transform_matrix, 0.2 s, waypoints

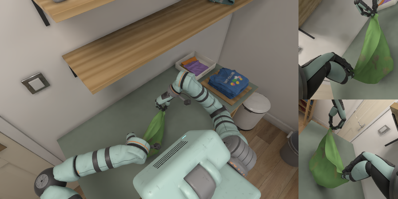R 430 -223 1026, 0 0 -100, 56 83 0, 0, tips 11 31 105, 16 39 104, 4 40 105. L 373 -12 1006, 0 0 -100, -98 20 0, 0, tips 14 -34 102, 18 -46 104, 3 -47 104. Base. Camera 63 92 1720, 52 -34 -78, -62 -78 -7
right matrix: -0.831 0.557 0.002 0.430 0.557 0.831 0.002 -0.223 -0.001 0.003 -1.000 1.026; gripper: 0.000; thumb: 0.011 0.031 0.105; index: 0.016 0.039 0.104; middle: 0.004 0.040 0.105
left matrix: -0.200 -0.980 0.004 0.373 -0.980 0.200 0.002 -0.012 -0.003 -0.004 -1.000 1.006; gripper: 0.000; thumb: 0.014 -0.034 0.102; index: 0.018 -0.046 0.104; middle: 0.003 -0.047 0.104
base: 0.000 0.000 0.000

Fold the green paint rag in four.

right matrix: -0.850 0.527 0.001 0.435 0.527 0.850 0.003 -0.226 0.001 0.003 -1.000 1.041; thumb: 0.014 0.047 0.099; index: 0.017 0.031 0.100; middle: 0.004 0.037 0.103
left matrix: -0.165 -0.986 0.003 0.370 -0.986 0.165 0.004 -0.016 -0.004 -0.003 -1.000 1.023; thumb: 0.014 -0.039 0.100; index: 0.017 -0.041 0.102; middle: 0.003 -0.045 0.103
